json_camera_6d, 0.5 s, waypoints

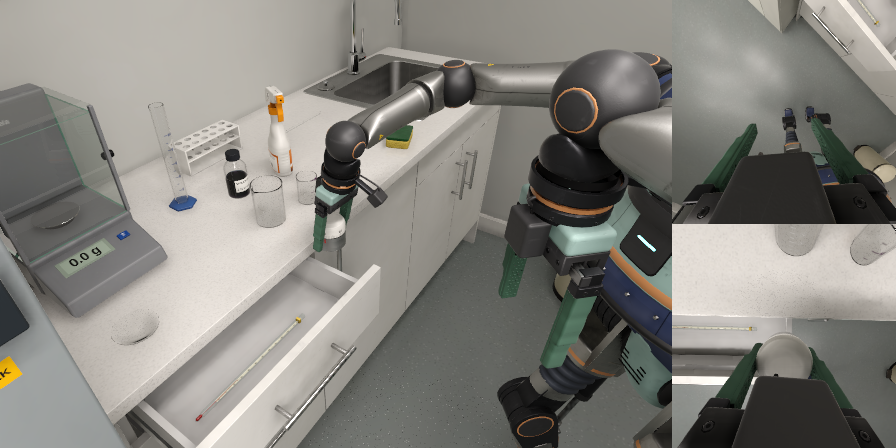R -12 25 917, -12 71 69, 64 -48 60, 61. L 195 95 459, 3 80 60, -15 -59 79, 80. Camera 749, -3 -80 -60
{"right": {"position": [-0.012, 0.025, 0.917], "rotation": [-0.758, -0.517, 0.398, 0.641, -0.475, 0.603], "gripper": 0.061}, "left": {"position": [0.195, 0.095, 0.459], "rotation": [-0.988, 0.116, -0.106, -0.154, -0.587, 0.794], "gripper": 0.080}}

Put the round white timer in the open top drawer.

{"right": {"position": [-0.026, 0.066, 0.870], "rotation": [-0.759, -0.516, 0.396, 0.638, -0.471, 0.609], "gripper": 0.051}, "left": {"position": [0.195, 0.095, 0.460], "rotation": [-0.988, 0.116, -0.106, -0.155, -0.588, 0.794], "gripper": 0.080}}
